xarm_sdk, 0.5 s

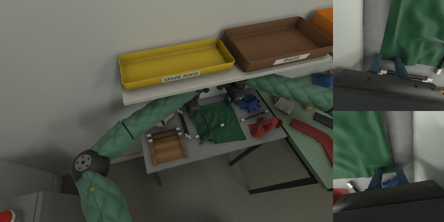R 845 -220 13, 0 0 -100, 100 3 0, 36. L 837 12 13, 0 0 -100, -100 -2 0, 36. Base. Camera 417 211 748, 52 -9 -85, -21 -98 -3
right.set_servo_cartesian([845.2, -219.9, 13.3, 179.9, -0.1, 91.7])
right.set_gripper_position(276)
left.set_servo_cartesian([837.2, 12.3, 13.2, -179.9, 0.1, -88.6])
left.set_gripper_position(276)
base.move(0.0, 0.0, 0.0)

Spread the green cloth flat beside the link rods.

right.set_servo_cartesian([843.6, -220.6, 19.1, 180.0, -0.2, 91.7])
right.set_gripper_position(278)
left.set_servo_cartesian([835.8, 11.8, 19.4, -180.0, 0.3, -88.6])
left.set_gripper_position(279)
base.move(-0.1, 0.0, 0.0)
